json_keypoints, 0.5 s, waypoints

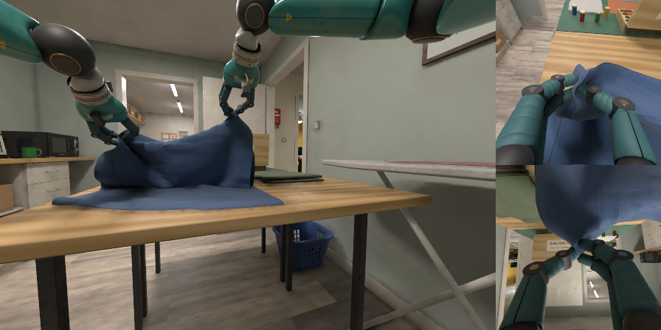R 666 -139 238, 81 0 -59, 0 100 0, 0, tips 0 -6 143, 12 7 145, -12 5 144. L 732 171 154, 85 0 -53, 0 -100 1, 0, tips 0 6 142, 12 -8 144, -12 -9 145. Base. Camera 175 -27 110, 95 -30 -6, -30 -95 0
{"right": {"points": [569.2, -138.5, 308.4, 666.2, -148.8, 237.8, 666.2, -128.8, 237.7], "thumb": [0.0, -6.0, 142.5], "index": [11.5, 7.1, 144.8], "middle": [-11.5, 5.5, 143.9]}, "left": {"points": [630.2, 171.1, 218.2, 731.8, 160.8, 154.6, 731.8, 180.8, 154.4], "thumb": [0.0, 6.3, 141.8], "index": [11.5, -7.8, 144.2], "middle": [-11.5, -8.6, 144.5]}, "base": [0.0, 0.0, 0.000]}

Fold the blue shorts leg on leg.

{"right": {"points": [507.7, -138.0, 255.3, 606.9, -147.9, 187.8, 606.9, -127.9, 187.8], "thumb": [0.0, 14.6, 130.2], "index": [11.5, -10.7, 136.2], "middle": [-11.5, -9.7, 136.0]}, "left": {"points": [593.4, 171.8, 187.2, 699.0, 161.5, 130.2, 699.0, 181.5, 130.1], "thumb": [0.0, -13.6, 129.9], "index": [11.5, 8.8, 136.1], "middle": [-11.5, 9.1, 135.6]}, "base": [-0.1, 0.0, 0.000]}
